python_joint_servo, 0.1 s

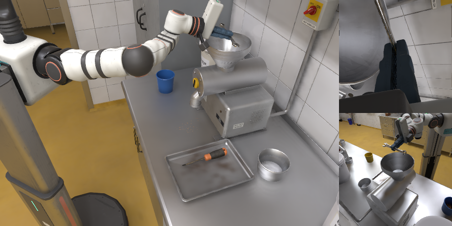R joints -8 105 103 29 -64 7, 497 -562 1350, 57 -75 -33, 16 -29 94, 4. Torso joints 930. Camera -430 -805 1787, 67 35 -66, 46 -89 -1
arm.servo_j([-0.147, 1.840, 1.799, 0.504, -1.109, 0.114])
arm.gripper.move(0.004)
torso.move(0.930)

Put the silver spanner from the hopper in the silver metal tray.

arm.servo_j([-0.182, 1.894, 1.681, 0.595, -1.122, 0.157])
arm.gripper.move(0.000)
